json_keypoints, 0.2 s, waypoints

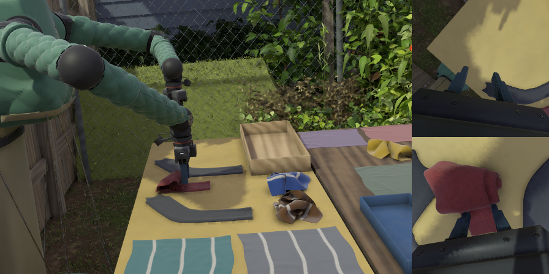R 623 -274 35, 1 1 -100, 1 100 1, 44. L 560 169 142, 0 1 -100, 64 -77 -1, 50. Base. Camera 821 -2072 679, -6 96 -27, 100 4 -8
{"right": {"points": [622.8, -274.6, 154.7, 623.0, -305.8, 34.5, 623.9, -241.8, 34.9]}, "left": {"points": [561.0, 168.0, 261.9, 582.9, 142.2, 141.6, 537.8, 195.9, 142.2]}, "base": [0.0, 0.0, 0.000]}

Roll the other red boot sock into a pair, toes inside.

{"right": {"points": [621.8, -274.3, 142.3, 622.3, -305.5, 22.0, 622.6, -241.5, 22.5]}, "left": {"points": [560.8, 167.8, 262.0, 582.8, 142.0, 141.7, 537.7, 195.7, 142.3]}}
